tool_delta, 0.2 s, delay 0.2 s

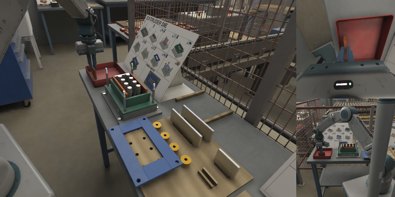R -253 368 778, 0 100 0, 88 0 47, 7. Base. Camera 427, 2 57 82, 100 -3 0

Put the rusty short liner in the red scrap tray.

R499500511500500500493 B500500500
